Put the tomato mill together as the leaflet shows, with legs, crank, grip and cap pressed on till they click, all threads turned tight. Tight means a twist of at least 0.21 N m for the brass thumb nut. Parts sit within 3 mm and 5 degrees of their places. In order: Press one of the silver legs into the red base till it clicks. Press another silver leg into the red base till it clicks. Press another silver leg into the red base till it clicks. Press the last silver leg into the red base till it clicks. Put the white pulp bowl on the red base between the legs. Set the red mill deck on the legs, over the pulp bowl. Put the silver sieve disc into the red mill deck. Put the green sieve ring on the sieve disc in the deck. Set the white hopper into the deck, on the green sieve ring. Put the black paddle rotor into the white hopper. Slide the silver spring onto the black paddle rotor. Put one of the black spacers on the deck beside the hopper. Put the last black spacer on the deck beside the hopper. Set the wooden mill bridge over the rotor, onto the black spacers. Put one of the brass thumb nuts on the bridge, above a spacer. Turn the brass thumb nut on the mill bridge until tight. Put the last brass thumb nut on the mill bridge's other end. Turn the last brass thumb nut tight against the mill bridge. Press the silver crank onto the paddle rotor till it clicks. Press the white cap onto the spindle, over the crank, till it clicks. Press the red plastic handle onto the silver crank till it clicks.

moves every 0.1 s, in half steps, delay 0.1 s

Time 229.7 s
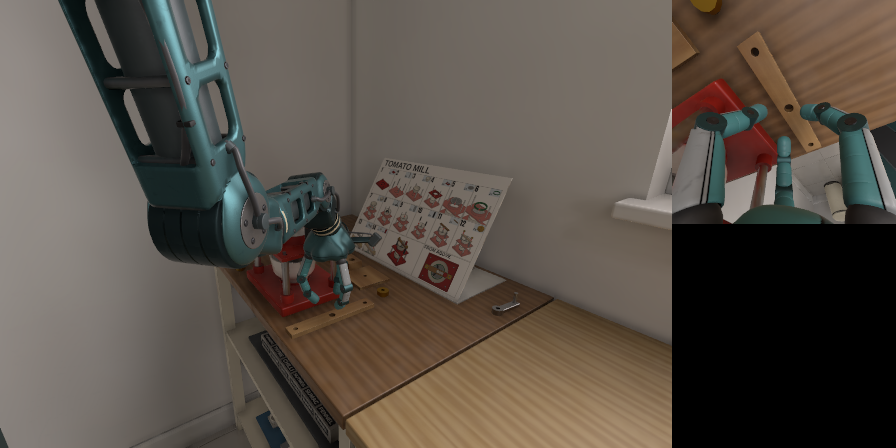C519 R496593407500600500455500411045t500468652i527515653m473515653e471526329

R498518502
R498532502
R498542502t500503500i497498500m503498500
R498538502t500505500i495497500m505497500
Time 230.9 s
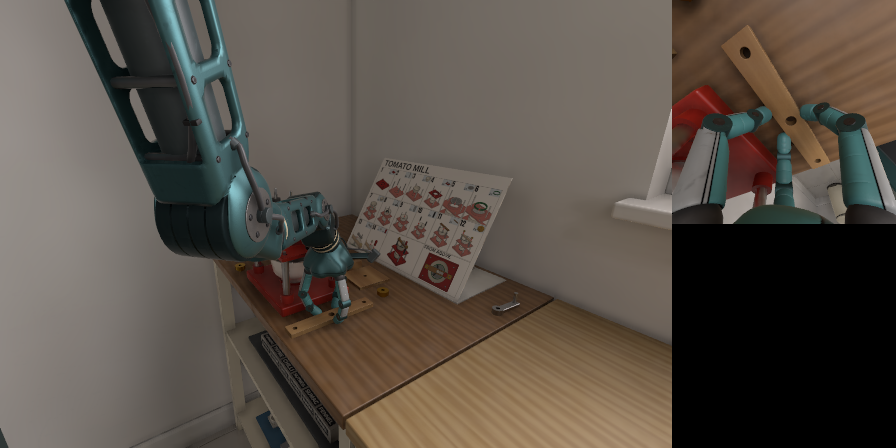C519 R496601408500600500454500411036t500475652i526515653m480512652e471525331

R500470498t500502499i492495497m504498498
R500480500
hold
hold
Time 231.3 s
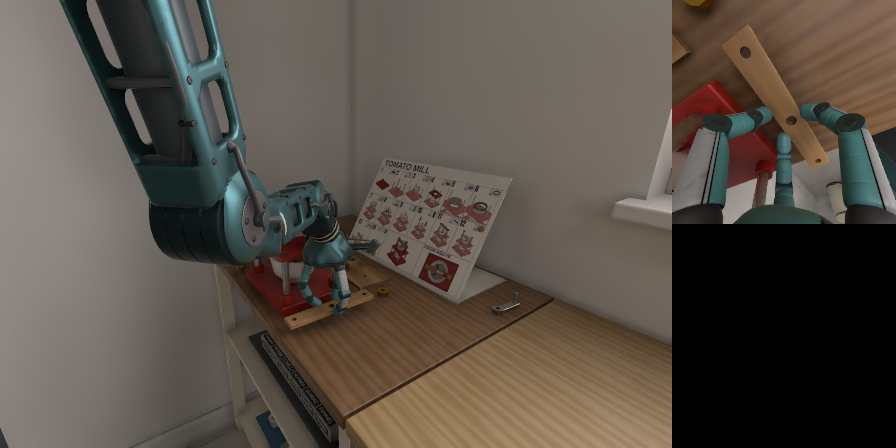C519 R496596407500600500454500411036t500475652i526515653m480512652e471526329

hold
R501488494500504500500
R502472484502510500500
R504450469502518500500
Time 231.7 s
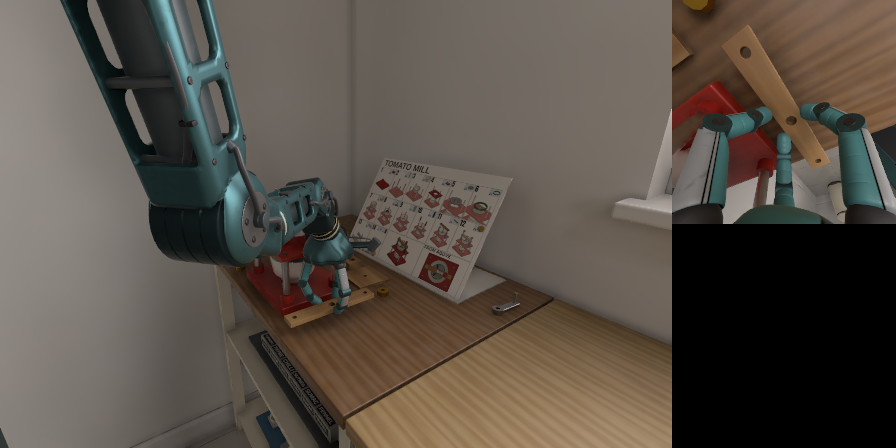C519 R496594406500600501451501413036t500475652i526515653m480512652e470526328

R505430461502526500500
R500412470502528500500
R494404483500528500500t500503499i491495497m505497498
R485398506496524501500i490494497
